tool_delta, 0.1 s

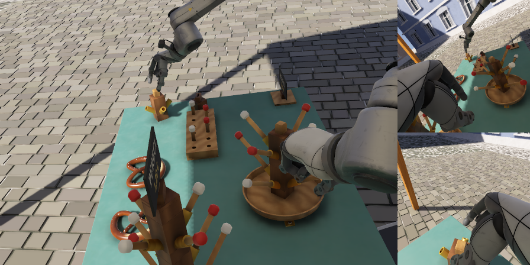R -243 628 1320, -45 87 -23, -45 0 89, 40, tips 12 12 134, 16 89 136, 7 47 80, -11 44 71. L 128 450 514, 0 96 29, 50 25 -83, 12, tips 15 -31 134, 16 -71 136, 7 -47 80, -11 -44 71. Base. Camera 772, -7 54 84, 99 13 0

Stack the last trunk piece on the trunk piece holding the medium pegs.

R500500500500500500501t500500500i500500500m500500500r500500499 L500500500500500500501t500500500i500500500m500500500r500500500 B500500500
